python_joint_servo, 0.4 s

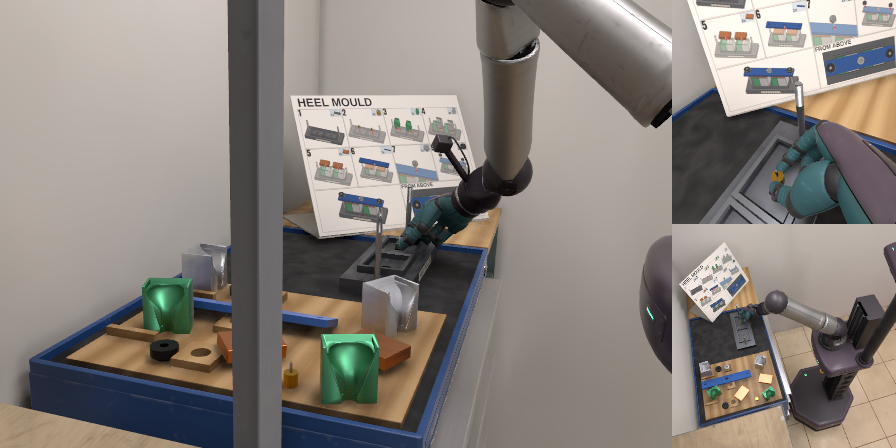R joints 13 54 -39 111 -40 -43 112, 509 -331 38, 63 25 -74, 28 -96 -8, 3, tips 15 34 124, 17 59 125, 7 45 63, -10 42 56, -22 42 51. Torso joints 810. Base. Camera 253 762 357, 32 -91 -25, -94 -34 3
arm.servo_j([0.235, 0.944, -0.677, 1.934, -0.696, -0.744, 1.947])
arm.gripper.move(0.003)
arm.move_thumb(0.015, 0.034, 0.124)
arm.move_index(0.017, 0.059, 0.125)
arm.move_middle(0.007, 0.045, 0.063)
arm.move_ring(-0.010, 0.042, 0.056)
arm.move_little(-0.022, 0.042, 0.051)
torso.move(0.810)
base.move(0.000, 0.000, 0.000)

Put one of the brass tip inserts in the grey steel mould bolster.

arm.servo_j([0.173, 0.985, -0.712, 1.972, -0.531, -0.801, 1.827])
arm.gripper.move(0.000)
arm.move_thumb(0.016, 0.045, 0.120)
arm.move_index(0.018, 0.049, 0.121)
arm.move_ring(-0.011, 0.043, 0.057)
arm.move_little(-0.021, 0.042, 0.051)
